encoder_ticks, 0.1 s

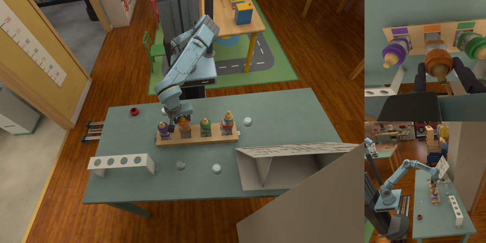R joints -29 51 -64 77 17 95 110, 645 -28 164, 0 1 -100, -14 99 1, 49. Torso joints 497. Base. Camera 1086 75 806, -56 -10 -82, 2 99 -13
1719,2626,1325,2921,2238,3128,3295,49,497,0,0,2048

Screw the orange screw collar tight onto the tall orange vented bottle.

1670,2669,1219,2963,2296,3166,3532,43,496,0,0,2048
